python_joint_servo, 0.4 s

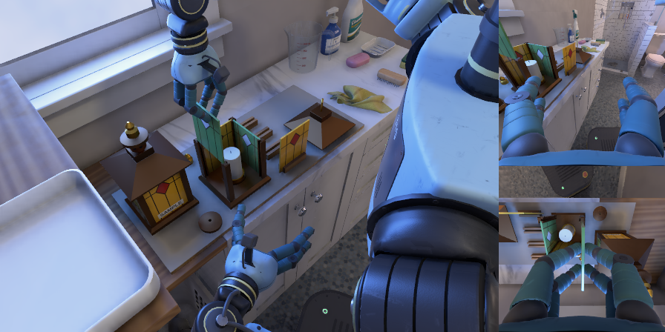R joints 117 27 -107 94 115 -84 -3, 466 -75 279, -2 2 -100, 42 91 1, 0, tips 19 -5 130, 19 9 130, -19 8 131, -19 -6 131. L joints -27 4 5 131 -97 95 -166, 274 55 151, -1 -97 -24, -100 1 0, 112, tips 19 66 131, 19 -66 131, -19 -66 131, -19 66 131. Torso joints 792. Base. Camera 152 367 700, 30 -59 -74, -92 -40 -6
right.servo_j([2.035, 0.468, -1.870, 1.635, 2.006, -1.467, -0.056])
right.gripper.move(0.000)
right.move_thumb(0.019, -0.005, 0.130)
right.move_index(0.019, 0.009, 0.130)
right.move_middle(-0.019, 0.008, 0.131)
right.move_ring(-0.019, -0.006, 0.131)
left.servo_j([-0.465, 0.074, 0.094, 2.289, -1.685, 1.660, -2.899])
left.gripper.move(0.112)
left.move_thumb(0.019, 0.066, 0.131)
left.move_index(0.019, -0.066, 0.131)
left.move_middle(-0.019, -0.066, 0.131)
left.move_ring(-0.019, 0.066, 0.131)
torso.move(0.792)
base.move(0.000, 0.000, 0.000)

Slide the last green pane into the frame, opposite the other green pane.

right.servo_j([2.024, 0.472, -1.876, 1.648, 1.995, -1.454, -0.048])
right.move_thumb(0.019, 0.009, 0.123)
right.move_index(0.019, -0.012, 0.119)
right.move_middle(-0.019, -0.017, 0.117)
right.move_ring(-0.019, 0.017, 0.117)
left.servo_j([-0.466, 0.074, 0.094, 2.290, -1.685, 1.660, -2.900])
